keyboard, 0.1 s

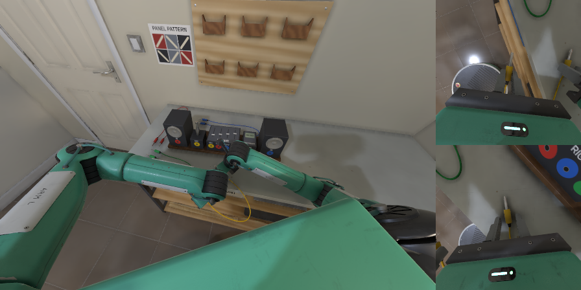R 23 611 380, -24 94 24, 71 1 71, 33. L -60 584 240, -25 94 23, 69 1 72, 14. Base. Camera 635, 0 75 67, 100 0 0

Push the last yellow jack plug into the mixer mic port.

R> f2 L> x14
